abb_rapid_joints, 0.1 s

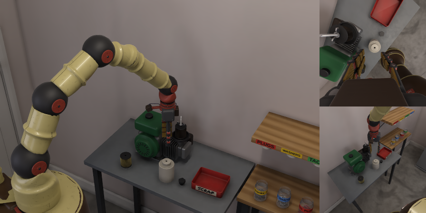R joints 4 29 24 84 0 44 37, 664 -37 234, 0 0 -100, -66 -75 -1, 56. Torso joints 331. Camera -454 -1113 1483, 58 58 -57, 70 -71 -1
MoveAbsJ [3.6,28.6,23.6,83.5,0.5,43.7,37.1], vmax, fine, tool0;
g_MoveTo 55.7;
Set_torso [330.7];

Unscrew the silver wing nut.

MoveAbsJ [3.0,29.0,20.5,80.0,0.4,50.7,63.7], vmax, fine, tool0;
